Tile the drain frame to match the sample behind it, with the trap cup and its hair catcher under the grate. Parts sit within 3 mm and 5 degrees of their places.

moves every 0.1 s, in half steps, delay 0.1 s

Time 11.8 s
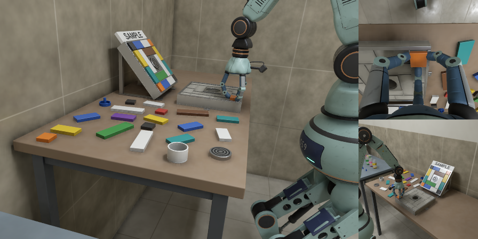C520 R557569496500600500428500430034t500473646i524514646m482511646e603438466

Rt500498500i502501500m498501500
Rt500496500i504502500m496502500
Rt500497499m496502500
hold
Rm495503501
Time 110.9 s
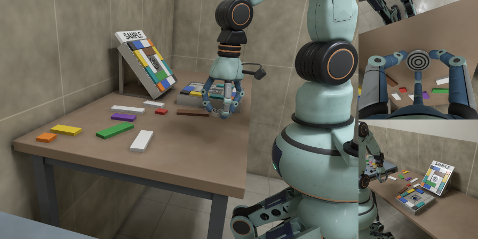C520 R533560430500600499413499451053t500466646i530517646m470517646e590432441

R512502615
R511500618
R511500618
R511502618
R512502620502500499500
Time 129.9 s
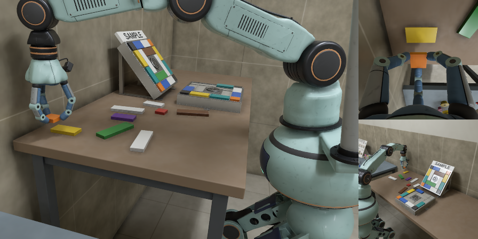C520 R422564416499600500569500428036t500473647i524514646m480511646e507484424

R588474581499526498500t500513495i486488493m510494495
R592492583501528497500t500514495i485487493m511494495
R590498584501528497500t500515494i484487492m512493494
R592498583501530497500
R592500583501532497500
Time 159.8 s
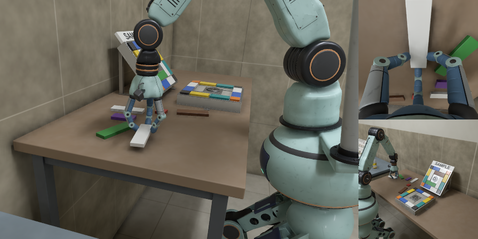C520 R480573424500600500419500558035t500473646i524514646m481511645e538448430

R531432565500468500500t500515494i483486491m511494495
R543450588499462498500t500517494i481485490m513493494
R546474600499456498500t500518492i479484488m515492492
R549490605502452499500i479483488
R550496607502450499500i480482488m511494495
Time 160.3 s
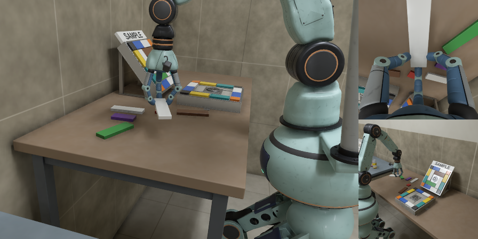C520 R491560448499600500403500522032t500474646i523515646m484509644e555439437

R550498607502450499500i480481488
R550500607502448499500
R550502607502446499500
R550502607502448499500
R550500607502450499500t501517493i481481488m509495496
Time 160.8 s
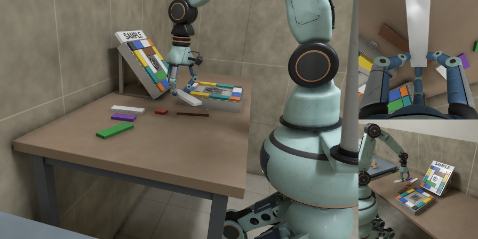C520 R503560474499600500402499478032t500474646i524514646m484509644e559438442

R551500609502452499500
R551502609501454497500
R550502607501458497500
R546504600502464499500t501518492i481481488m508495497
R540508587502470499500
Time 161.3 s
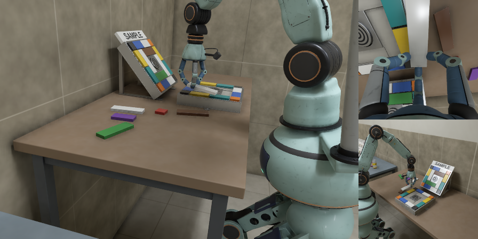C520 R517560503500600499420499440032t500474646i524514646m484510644e558440452

R533512569502480499500t501518492m507496497
R520516544502490499500
R509514522502496499500
Rt501518492i481480488m506496497
hold
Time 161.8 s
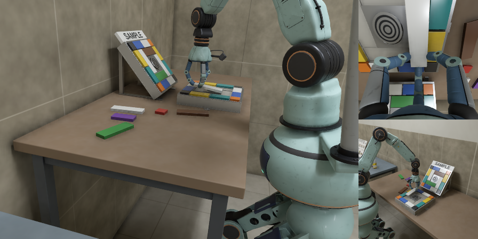C520 R523563517500600500429500430032t500474646i524514646m484510644e557443461

R500500500
Rt501518492m505497498
hold
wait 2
R496502502499502498500
R493506504499504498500t501518492i481479487m504497498
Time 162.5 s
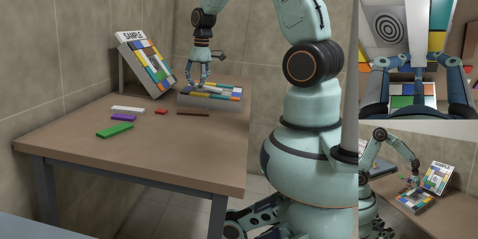C520 R523563517500600500429500430032t500474646i524514646m484510644e557443461

R493514504
R498518501
R500512500
R500504500
hold
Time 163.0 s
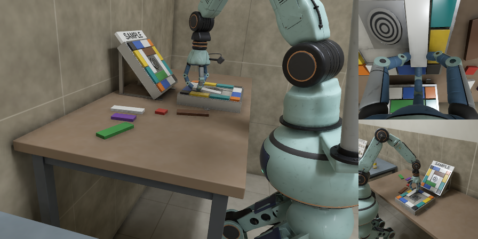C520 R522567517500600500428500431032t500474646i524514646m484510644e555445463

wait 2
Rt501509497i489490495m502499500
Rt500501500i499500500m501500500
Rt500498500i502501500m498501500
Rt500496500i504501500m496502500
hold
Rm496502500
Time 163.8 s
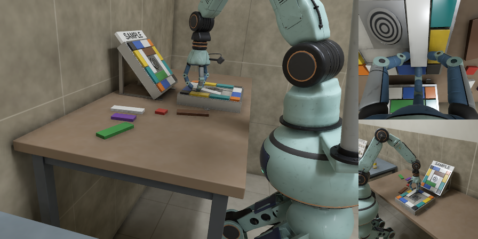C520 R522567517500600500427500431037t500471647i526516647m482511645e555445463

Ri499500500m494503501
Ri499500500m494503501
R501494502
R502480504t500499500m497502501
R506476517501510502500m498501501
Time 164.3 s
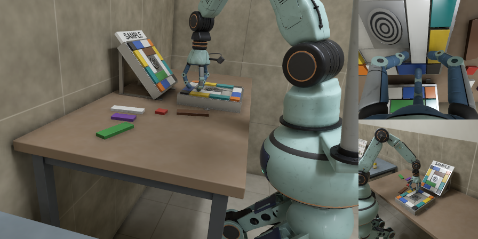C520 R522566517501600500428500431044t500469647i527516647m475514646e555445463

R514484540501526502500
R519494560500540500500
R520498566500552500500
R520500566502560499500
R520500562502560499500
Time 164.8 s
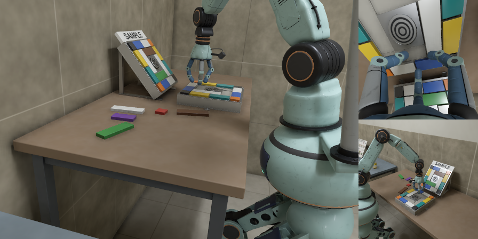C520 R525562529500600500411499454046t500468647i527516647m473515647e557446468

R520500562500560500500
R520500562500560500500
R520500562502556499500
R520502557502548499500
R516502550500534500500
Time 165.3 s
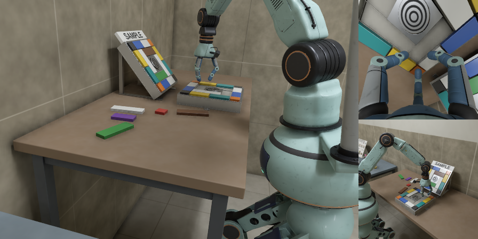C520 R531562546500600500400500510046t500468647i527516647m473515647e557452478

R514502540500520500500
R508502525
R503502510502502499500
hold
hold
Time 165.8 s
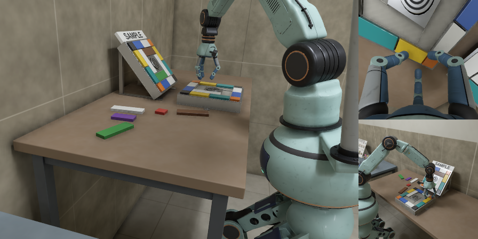C520 R534563555500600500404500527046t500468647i527516647m473515647e558456484

hold
R500510500t500512500i490494500m510494500
R500518500
R500514500t500513500i489494500m511494500
R500506500t500503499i497498499m503498499
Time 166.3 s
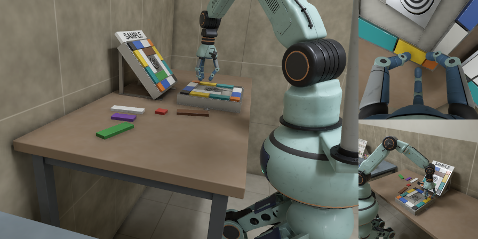C520 R534565555500600500404500527032t500477647i521512647m479512647e558457484

R500508500t500508497i490494496m510494496
R500514500t500503499i497498499m504498499
R492510502t500509497i490494495m511494495
R486502503t500500502i501501502m499501502
R482500505t500502500i496498499m503498499
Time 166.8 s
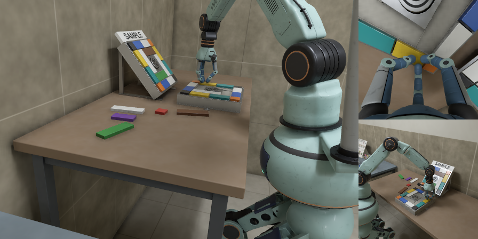C520 R533567555500600500404500527011t500486645i512507644m489506645e557458486

R484500504t500496502i505503503m495503503
R488500504t500498501i502501502m497502502
Rm497502502
R502496499
R506490499
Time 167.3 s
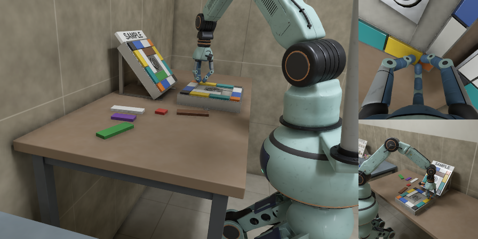C520 R530567556500600500404500527013t500485646i512507646m487507646e555459486

R510476497
R512464496
R508472498
R502490499
hold
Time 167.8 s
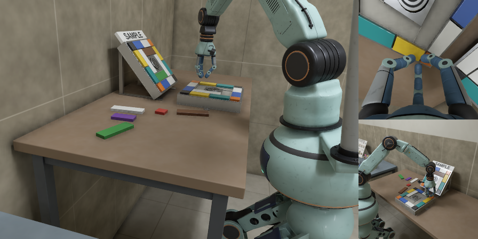C520 R532561555500600500404500527014t500485647i513507647m487508647e557456484

hold
R499498485500504500500t500494500i505503500m495503500
R497496468500512500500t500483500i516509500m485509500
R496496444500526500500t500481500i517510500m483510500
R496498426500538500500
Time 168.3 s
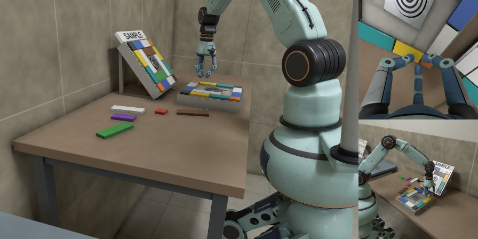C520 R531560551500600500406500533032t500475647i520512647m480512647e558452479

R494498413500550500500
R492498410500558500500
R493498412498562501500m499500500
R495500415498562501500
R494500418497562499500
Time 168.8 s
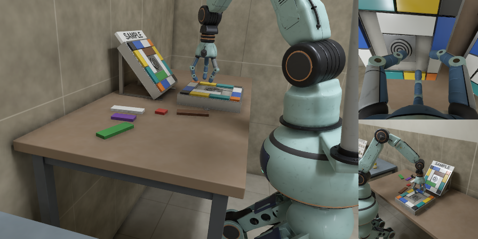C520 R530560527500600501434499575054t500465647i530518647m470518647e560443463

R495500420497564499500
R494500422500562500500
R495500420500562500500
R495500420498564501500
R494500418498564501500
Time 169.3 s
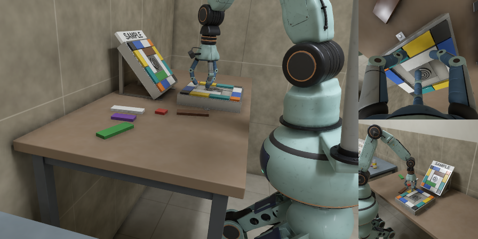C520 R528560505500600501488499599054t500465647i530518647m469517647e563437450

R493504412499564498500
R494512409499560498500
R494524418498554501500
R495534433498544501500
R497536459498528501500
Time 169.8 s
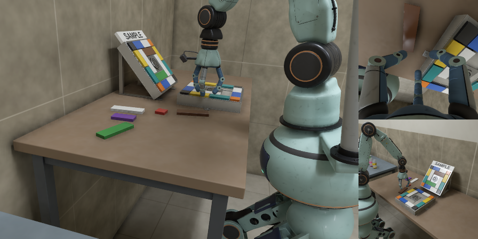C520 R527564482500600501542499591054t500465647i530518647m469517647e566435442

R498532483498512501500
R500520496
hold
hold
hold
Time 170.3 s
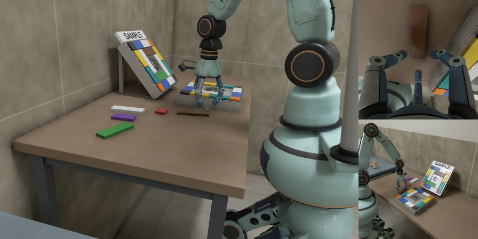C520 R527570478500600500550500587054t500465647i530518647m469517647e564436444

R500524500500502500500
R500548500500504500500
R500550500
R500538500
R502520499
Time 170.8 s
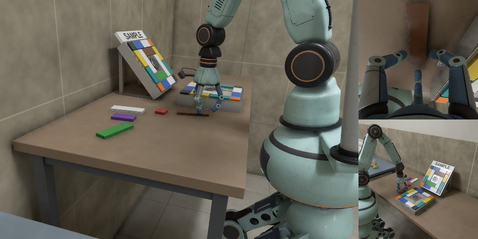C520 R527577478500600499551500586054t500465647i530518647m469517647e558439448

hold
hold
Rt500506500i495497500m505497500
Rt500512500i490494500m511494500
Rt500512500i490494500
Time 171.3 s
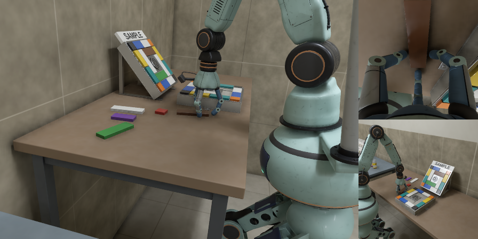C520 R527580478500600500551500586053t500466647i530517647m470517647e556440450

Rt500509500i489494500m511494500
Rt500504498i495497498m503498498
Rt500510495i487492493m510494494
Rt500517492i479487488m518490489
Rt500516493i480488490m517491491
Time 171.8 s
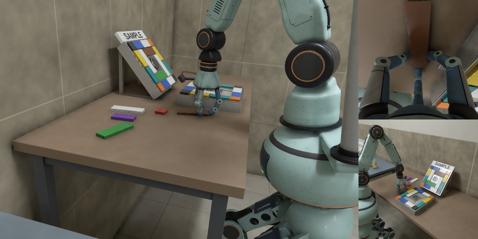C520 R527580478500600500551500586037t500473647i524515647m479512646e556440449

R500498500t500513495i485489493m512493494
R500484500
R499466503500496500500
R500442513500484500500m512494495
R500426531500470500500
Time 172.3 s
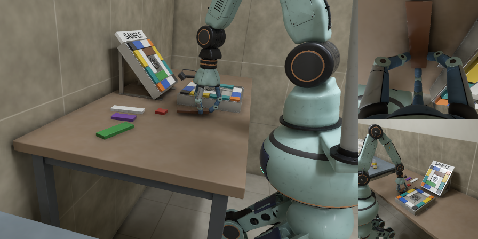C520 R527575478500600500549500587036t500474646i524515646m479511645e561437446

R504428565500454500500t500514494i483487492m514493494
R507444597500440500500t500516493i481485490m516492492
R506468614500434500500t500518492i479484488m518490491
R506486618500432500500
R506498618500432500500
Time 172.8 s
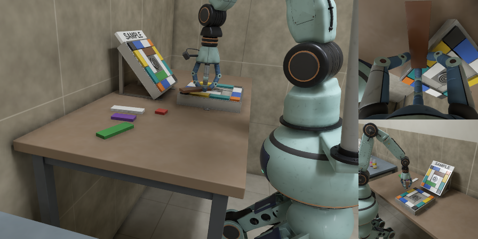C520 R528560501500600499500501600035t500474646i524514646m480512645e563438451

R508502617502432499500m517491492
R507502620502434499500
R507502624503436501500
R507506611503446501500
R506510591502460499500
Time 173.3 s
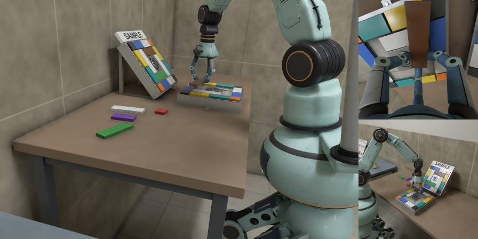C520 R530560533500600500442500582035t500474646i524514646m480512645e558447471

R504514565500476500500
R501516538501490502500
R502510517
R502504504502500499500i479483488
hold
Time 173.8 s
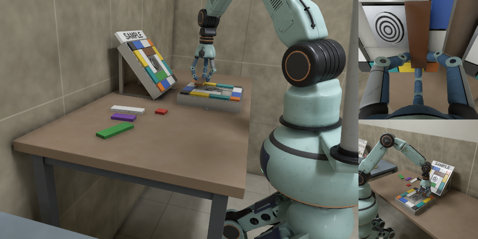C520 R531563546500600500430500572035t500474646i524514646m480512645e557452478

hold
hold
hold
hold
R499502498510502497500
R500506496518504495500
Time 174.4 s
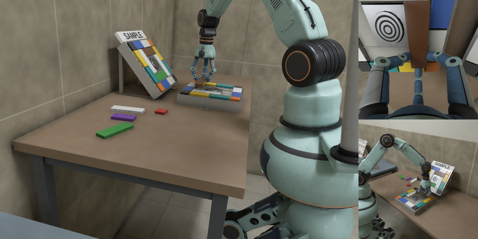C520 R531563546501600503431499572035t500474646i524514646m481512645e557452477

R500512496513504498500
R499516498504502500500i479483488m515491493
R500512500
R500504500
hold
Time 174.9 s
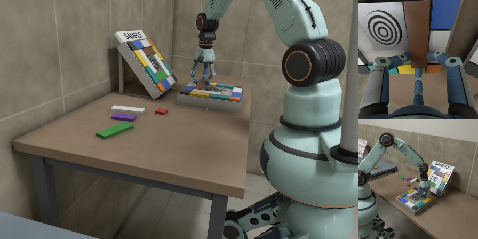C520 R531566545502600509432495573035t500474646i524514646m481512645e556451476

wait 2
Rt500509496i489491495m508495497
Rt500499500i499500500m501500500
Rt500498500i502501500m498501500
Rt500497500i503502500m497502500
Rm497502500
Rt500498500m497502500
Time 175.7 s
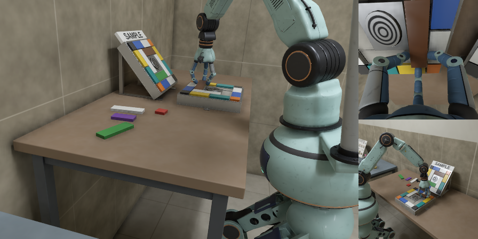C520 R531566545502600509432495573040t500471647i527515647m479512645e556451476

Rm496502501
Rt500499500m496502501
R500492500496500500500t500499500
R499478498486500503500
R490472480484494504500
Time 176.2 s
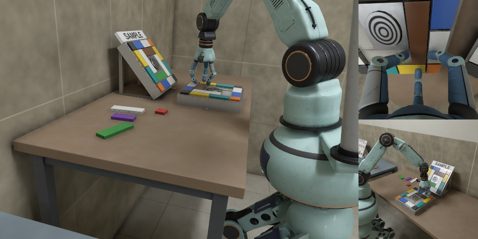C520 R531565545502600507432496573046t500469647i528516647m474515646e556451476

R475476452490484503500
R462484421498472501500
R450492398500460500500
R444496390498452501500
R442498390498448501500
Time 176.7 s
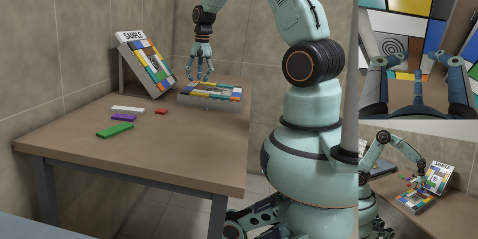C520 R523560529500600501418500558047t500469647i528516647m473515646e556446467

R438500392498444501500
R429500397498440501500
R419500407497438499500
R408500417497436499500
R400502427498436501500
